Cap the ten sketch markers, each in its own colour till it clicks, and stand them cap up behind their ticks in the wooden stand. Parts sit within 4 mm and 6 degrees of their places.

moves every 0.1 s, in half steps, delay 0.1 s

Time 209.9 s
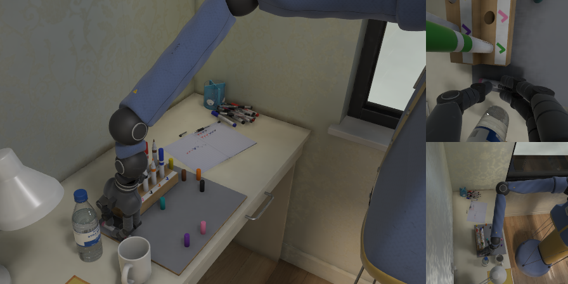C534 R434725471472595515580532449014t500480677i515516677m485516677e515576525

R518502500m500505502
R511500499m500506502
R505496497i500505501m500506502
R503482496i500505501m500506502
R501468497i500504501
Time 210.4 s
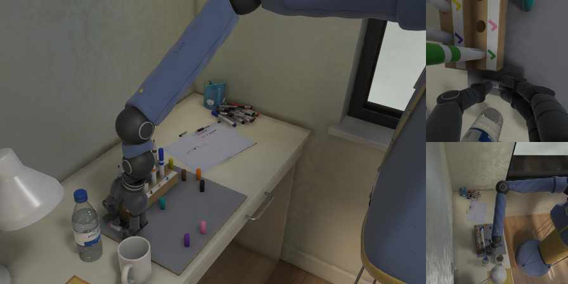C534 R438724472473595515580531449016t500480677i515518678m485518678e517576526

R501472497i500501500m500500501
R501488497i500498500m500497499
Ri500497500
Ri500497500
R503496496500502500500t500501499i500498499m500498499
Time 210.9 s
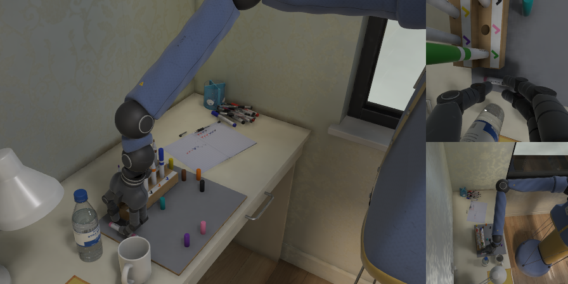C534 R438720472473595515580531449017t500480677i515520679m485520679e517573527

R511482492496510500500t500501500i500498500m500497500
R523466483491524500500i500498500m500498500
R533450478486544499500i500499500e514492518
R538442473480564497500e518498520
R529450478477580494500e518512517
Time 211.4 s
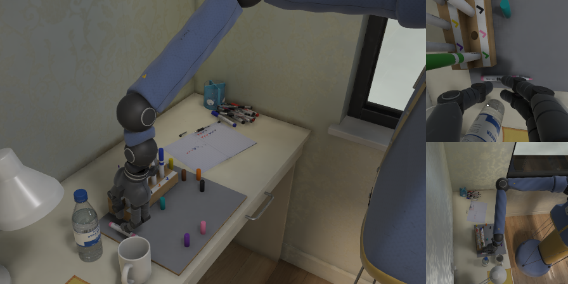C534 R443712468476596513564525428014t500481677i515517678m485517678e521571532

R516472487476590493500e516526512
R498496496477594492500e510542502
R487518505479594491500
R481534508483592489500
R483542507487586489500e494560476
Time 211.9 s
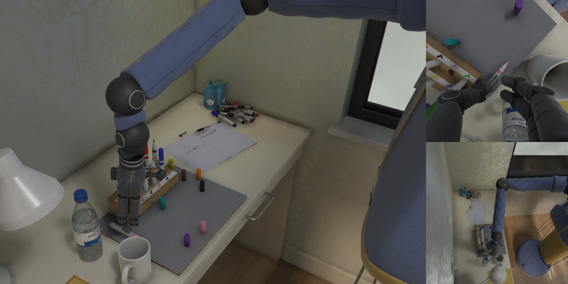C534 R445709467490599506495505400014t500481677i515517678m485517678e523580533

R490536503491566491500e497546481
R496524500494544494500
R500510500498522496500
hold
R501498497501500502500
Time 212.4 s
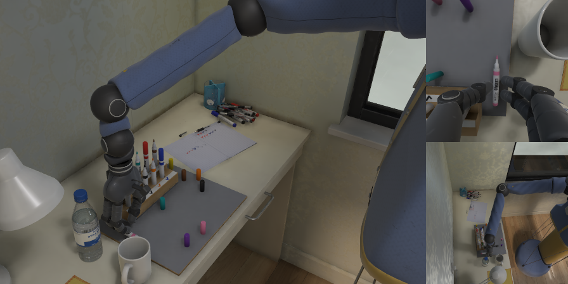C534 R443718468500600500444500417014t500481677i515517678m485517678e523591529

hold
hold
R499514498502496499500
R499530498504492498500
R501536497
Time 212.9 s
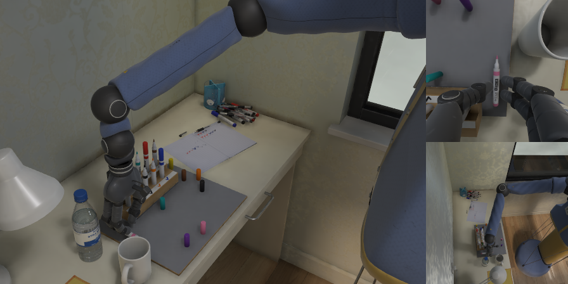C534 R443720468500600501446500416014t500481677i515517678m485517678e522592527

R501530497501498502500
R502522499
R502514499
hold
R501506497t500505500i500495500m500495500
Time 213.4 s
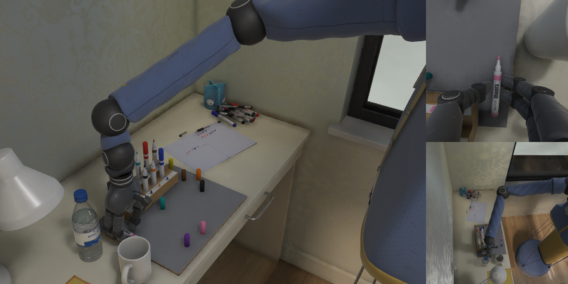C534 R443726468499600501447501415013t500481677i515517678m485517678e522596526

hold
Rt500506500m500495500
Rt500503499i500499500m500499500
Rt500506497i500497498m500497498
Rt500508496i500495497m500495497
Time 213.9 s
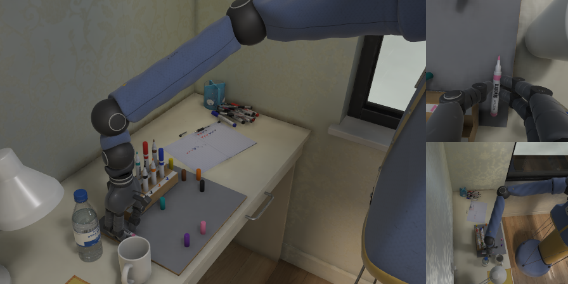C534 R443726468500600502447501415010t500482678i515515679m485514679e522595526

Rt500510496i500494498m500494498
Rt500508498i500496499m500496499
R502500495t500506498i500497499m500497499
R502494495
R500484496
R501474497
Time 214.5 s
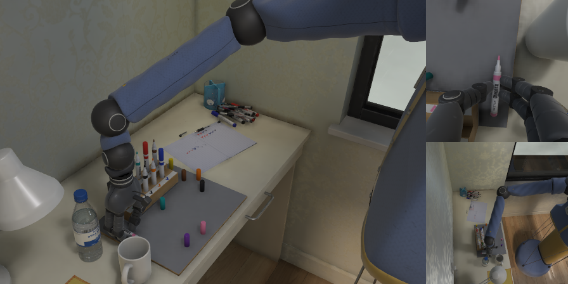C534 R443726468500600502447501415009t500483677i515515678m485514678e522595526

R504472498
R504474498e497484504
R501480497
R499488498
hold
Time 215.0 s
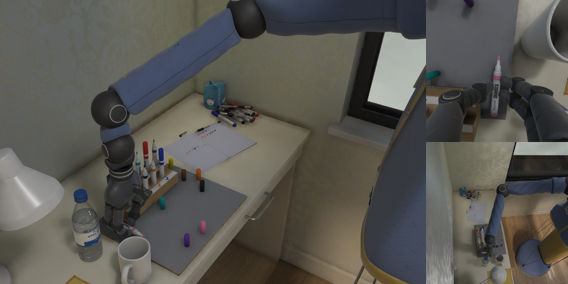C534 R443720468499600501447501415009t500483677i515515678m485514678e522591528

hold
R501498497
R510490493
R529478487
R544466488499510507500
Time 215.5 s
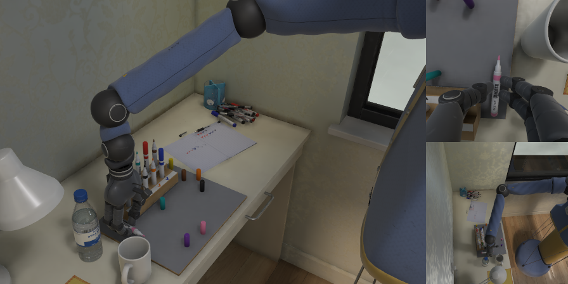C534 R443720468499600501447501415009t500483677i515515678m485514678e523591528

R552458499494530519500
R549458510489548531500
R536466517484560538500e621524590
R523476517477568542500e631538580
R517482518473572544500e639550569
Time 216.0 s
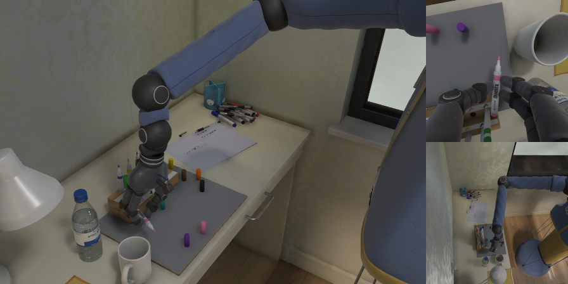C534 R454710469478598498424482437009t500483677i515515678m485514678e544592547

R513482520472572545500e644558557
R510484519467570545500e643564544
R510486519465564541500e637562531
R509488520468556538500e619556518
R506490520470550534500e600550508
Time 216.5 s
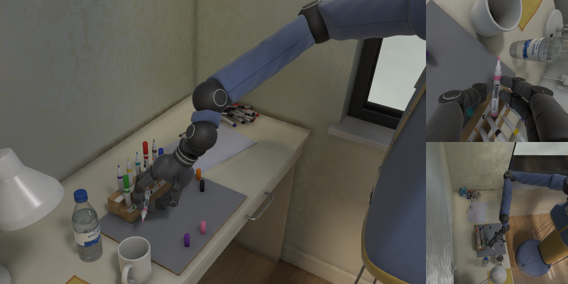C534 R457705475442582499419442504009t500483677i515515678m485514678e578607560

R504492516471544531500e585546502
R501494515473540530500e571544496
R501494515475538529500e556544490
R501494515475538529500e547544486
R501496515473536530500e537548480
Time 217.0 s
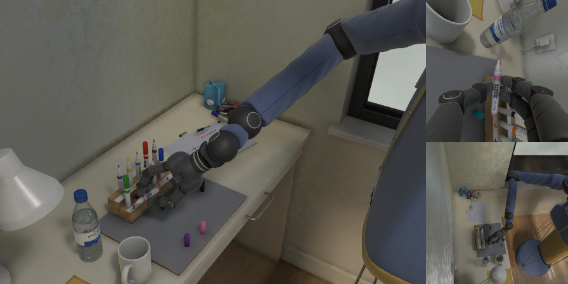C534 R458702481423563509451432554009t500483677i515515678m485514678e599621559

R500496516474536532500e529554473
R497496515474536532500e521562466
R495496516471538536500e513570457
R492498520470540541500e507580446
R491498521468542546500e500588432
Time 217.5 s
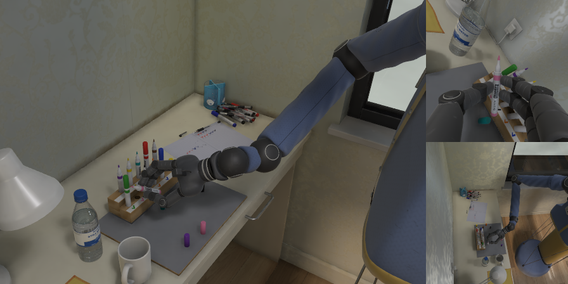C534 R457700486413544522492444583009t500483677i515515678m485514678e604637550

R487500523465546553500e492598418
R482502526463546558500e484604402
R474506528464544564500e474604392
R474508523473536560500e472592392
R482508512484524542500e490572410
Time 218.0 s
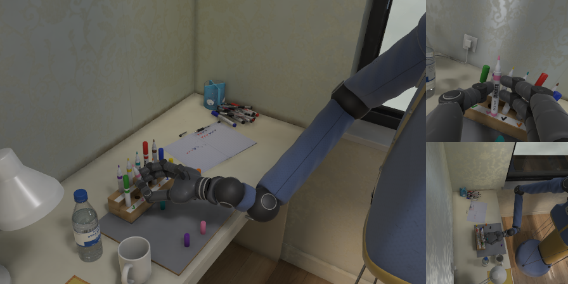C534 R452700494411515544541482589009t500483677i515515678m485514678e601657531

R489504506493514524500e503548437
Re504524469
hold
hold
hold
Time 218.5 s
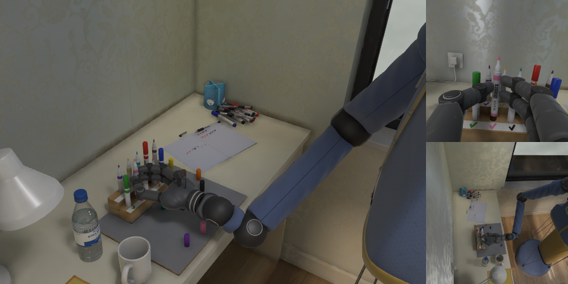C534 R450701497415501553553499585009t500483677i515515678m485514678e601667518

hold
hold
hold
R499498498
hold
hold
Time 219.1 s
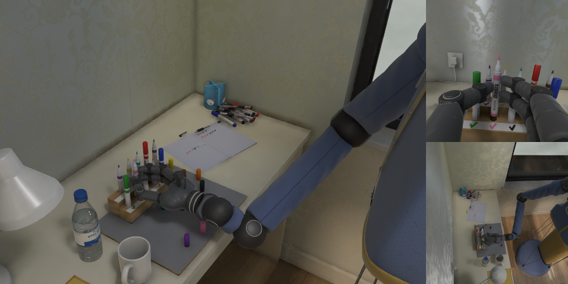C534 R449701497415501553553499585009t500483677i515515678m485514678e601668518

hold
R500502496e506506494
R500506496e512512489
R500508496m500495498e516512487
R501504497e516510487
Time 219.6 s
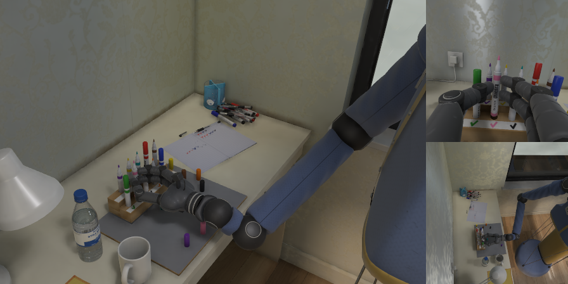C534 R449703497415501553553499585009t500483677i515515678m485514678e602670515

R501506497e518512486
R502508499e518512486
R501508497e516512487
R501506497e514510488
Re510506493
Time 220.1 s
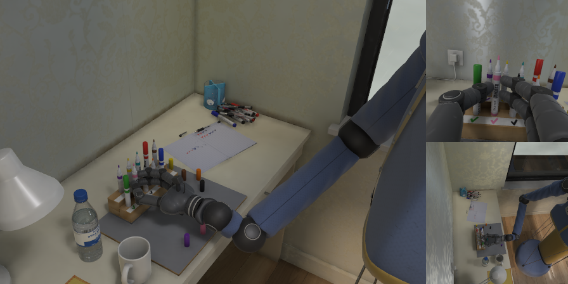C534 R449705496415501553553499585009t500483677i515515678m485514678e606673512

hold
hold
R501510497
R501522497
R503524496
